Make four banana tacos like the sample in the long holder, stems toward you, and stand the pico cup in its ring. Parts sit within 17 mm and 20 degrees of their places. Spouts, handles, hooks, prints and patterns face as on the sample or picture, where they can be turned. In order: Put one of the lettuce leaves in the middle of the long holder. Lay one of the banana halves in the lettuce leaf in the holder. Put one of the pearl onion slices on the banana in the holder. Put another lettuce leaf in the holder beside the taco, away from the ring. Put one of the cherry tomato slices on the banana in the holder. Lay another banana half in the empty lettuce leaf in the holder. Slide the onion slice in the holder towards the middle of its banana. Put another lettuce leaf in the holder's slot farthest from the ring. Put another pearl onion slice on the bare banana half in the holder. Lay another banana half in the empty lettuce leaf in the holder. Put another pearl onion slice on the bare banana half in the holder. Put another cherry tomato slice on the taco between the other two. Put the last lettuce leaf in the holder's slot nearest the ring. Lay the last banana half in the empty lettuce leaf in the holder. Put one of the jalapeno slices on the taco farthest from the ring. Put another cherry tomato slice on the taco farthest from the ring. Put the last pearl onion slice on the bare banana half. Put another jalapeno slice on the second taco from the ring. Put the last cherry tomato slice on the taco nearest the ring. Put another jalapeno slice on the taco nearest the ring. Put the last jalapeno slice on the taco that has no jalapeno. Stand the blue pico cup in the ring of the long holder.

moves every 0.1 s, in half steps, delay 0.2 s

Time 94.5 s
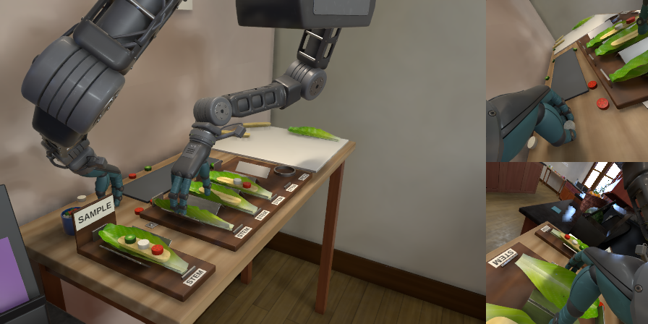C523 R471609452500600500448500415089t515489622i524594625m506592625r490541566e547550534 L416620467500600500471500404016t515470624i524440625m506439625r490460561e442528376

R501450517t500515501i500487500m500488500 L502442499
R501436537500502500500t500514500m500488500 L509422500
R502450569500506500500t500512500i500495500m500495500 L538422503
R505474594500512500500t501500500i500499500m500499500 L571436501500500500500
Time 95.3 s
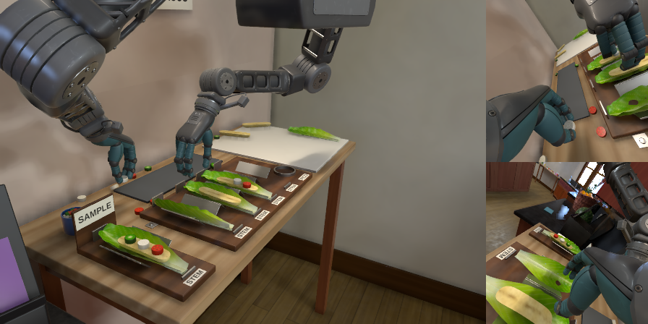C523 R472595473499600500439500421050t515513624i524578625m506578625r490541565e558546550 L431600467500600500472500404016t515470624i524440625m506439625r490459559e441517364

R505502601503538501500t500503500i500498500m500498500r500501500 L613500502
R505502601501538502500t500501500i500499500m500499500 L613500502
R504504599501538502500 L611500503
R504504599503538501500i500501500 L612500505
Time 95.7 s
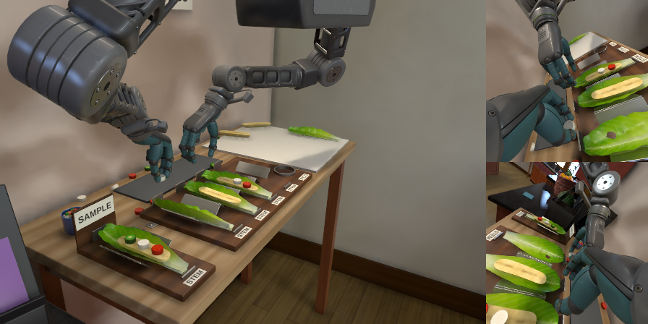C523 R474596495499600502421500439045t515517624i524577625m506577625r490540566e571542557 L455600468500600500472500404016t515470624i524440625m506439625r490459559e452521361

R504504599503538501500 L605500504
R504502599503538501500 L594500504
R504502599503538501500 L569500502
R504502599503538501500 L544502500
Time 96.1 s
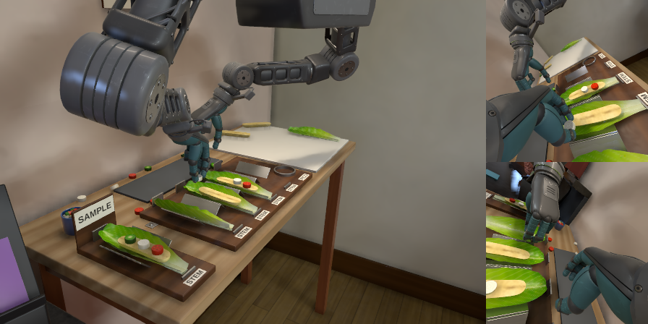C523 R475596515499600503407500463045t515517624i524577625m506577625r490541566e580538560 L477600469500600500472500404016t515470624i524440625m506439625r490459559e466527360

R504504599503538501500 L518500501
R504502599504538500500
R505502601504538498500 L500500500
R507502600502538499500
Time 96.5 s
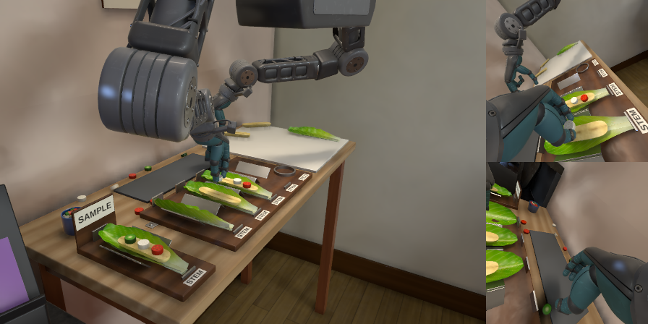C523 R476597536499600505401500489045t515517624i524577625m506577625r490541566e587535561 L485600469500600500471500404016t515470624i524440625m506439625r490459559e470528360

R511504598503538501500
R516504596503538501500
R520504594504538498500
R523502595504538498500
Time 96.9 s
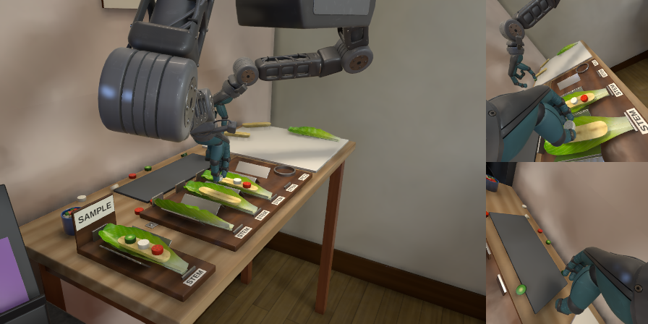C523 R478597557501600507401500516045t515517624i524577625m506577625r490541566e591533561 L485600469500600500471500404016t515470624i524440625m506439625r490459559e470528360

R528502593502538499500
R534502592502538499500e516488506
R538502590504538498500
R539502592504538498500
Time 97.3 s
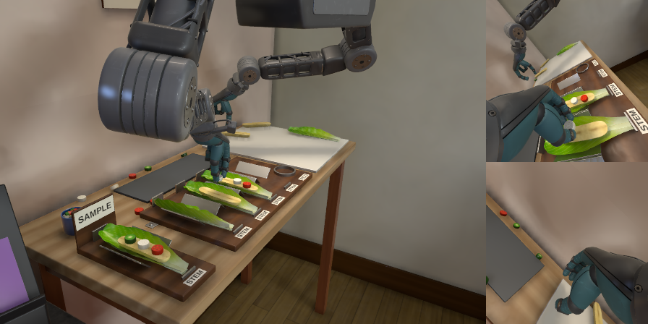C523 R484598576504600507410500543045t515517624i524577625m506577625r490541566e594531562 L485600469500600500471500404016t515470624i524440625m506439625r490459559e470528360

R542504591502538499500
R544504590502536499500
R542504591503536497500
R542502589503538497500
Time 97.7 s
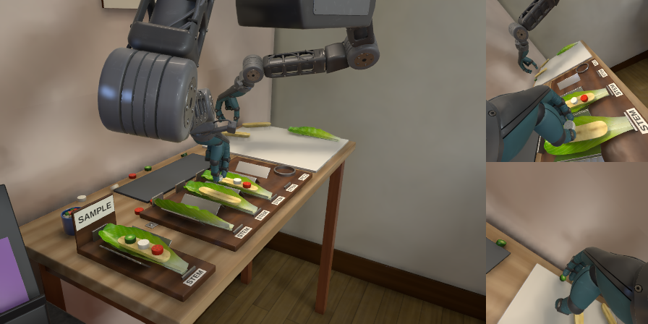C523 R492598595506600507425500566045t515517624i524577625m506577625r490541566e596530562 L485600469500600500471500404016t515470624i524440625m506439625r490459559e470528360

R542502589501538497500
R542502591502538499500e490498507
R542502595502538499500
R544502594501536497500 L500500500
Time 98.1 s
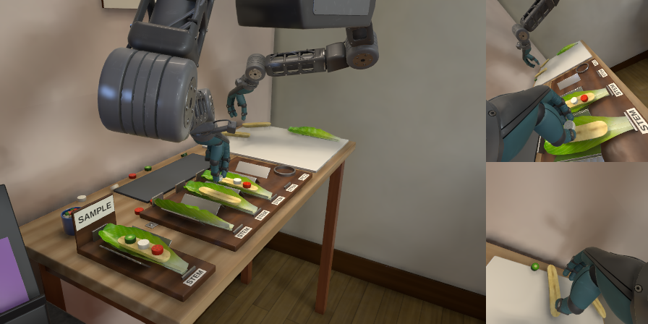C523 R502599613510599506445501583045t515517624i524577625m506577625r490541566e595530562 L485600469500600500471500404016t515470624i524440625m506439625r490459559e470528360

R545504596501532497500
R546504598501528497500
R544504594502520499500
R539502583502512499500
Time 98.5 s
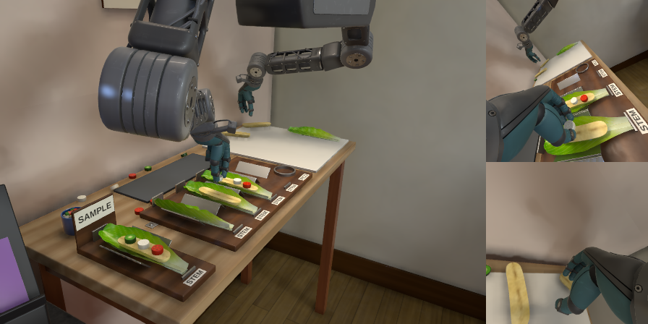C523 R511600633512599504467500594045t515517624i524577625m506577625r490541566e590530565 L485600469500600500471500404016t515470624i524440625m506439625r490459559e470528360

R531500561
R519500538
R508500518
hold
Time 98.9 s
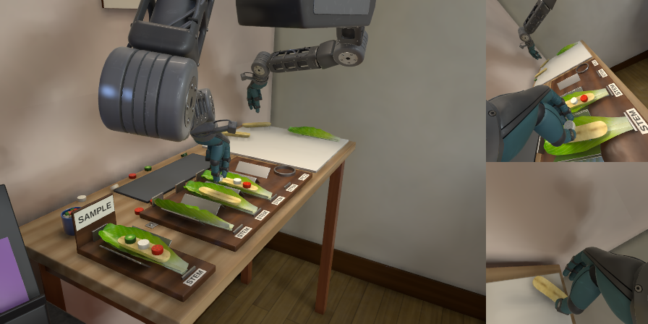C523 R519600648513599503474500597045t515517624i524577625m506577625r490541566e588528568 L485600469500600500471500404016t515470624i524440625m506439625r490459559e470528360

hold
hold
hold
R502512499
R502528499
